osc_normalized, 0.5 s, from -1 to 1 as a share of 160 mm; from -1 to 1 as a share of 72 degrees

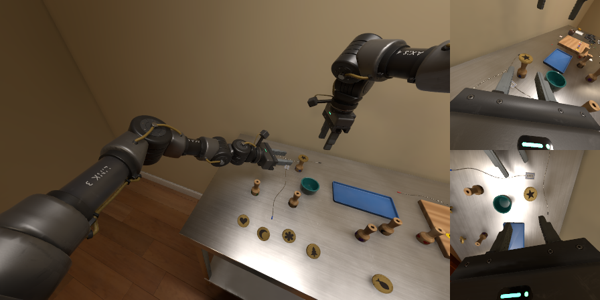R 656 -272 188, 0 0 -100, 100 -2 0, 56. L 656 -160 88, 30 -91 -29, -95 -31 0, 44. Base. Camera 134 12 560, 75 11 -66, 14 -99 0

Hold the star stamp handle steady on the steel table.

done
